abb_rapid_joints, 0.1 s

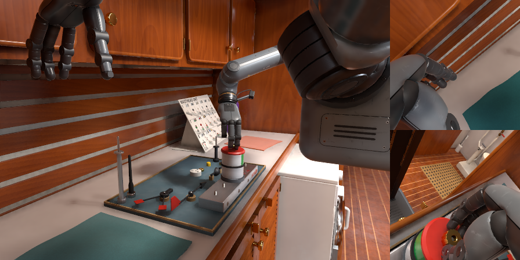R joints 86 93 -92 129 134 -62 -82, 385 -205 166, 1 -1 -100, -46 89 -2, 20, tips 17 29 123, 25 66 125, 6 65 125, -13 41 58. L joints 60 139 -39 141 114 -53 35, 428 334 397, 0 0 -100, -100 0 0, 96, tips 17 13 122, 29 -106 123, 6 -107 125, -18 -107 121. Torso joints 764. Base. Camera 47 630 390, 49 -85 -20, -87 -50 -1
T_ROB_R: MoveAbsJ [86.1,93.3,-92.4,128.9,133.9,-62.0,-81.9], vmax, fine, tool0;
T_ROB_R: g_MoveTo 20.0;
T_ROB_R: Set_thumb [16.7,29.0,123.3];
T_ROB_R: Set_index [25.2,66.1,124.5];
T_ROB_R: Set_middle [5.6,65.1,124.5];
T_ROB_R: Set_ring [-13.4,41.2,57.8];
T_ROB_L: MoveAbsJ [60.3,138.7,-38.7,141.2,114.3,-53.0,34.8], vmax, fine, tool0;
T_ROB_L: g_MoveTo 96.0;
T_ROB_L: Set_thumb [16.9,12.6,122.0];
T_ROB_L: Set_index [29.1,-106.0,123.5];
T_ROB_L: Set_middle [5.6,-106.9,124.6];
T_ROB_L: Set_ring [-18.0,-107.0,121.0];
Set_torso [764.2];
Set_base [0.0,0.0,0.0];

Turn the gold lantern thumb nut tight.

T_ROB_R: MoveAbsJ [84.7,99.1,-92.6,134.1,130.4,-52.1,-68.5], vmax, fine, tool0;
T_ROB_R: g_MoveTo 19.3;
T_ROB_R: Set_thumb [17.2,29.0,123.3];
T_ROB_R: Set_index [25.2,66.5,125.0];
T_ROB_R: Set_middle [5.6,65.5,123.4];
T_ROB_R: Set_ring [-13.2,40.7,57.8];
T_ROB_L: MoveAbsJ [60.1,138.5,-38.7,141.0,114.0,-53.0,34.8], vmax, fine, tool0;
Set_base [0.1,0.0,0.0];
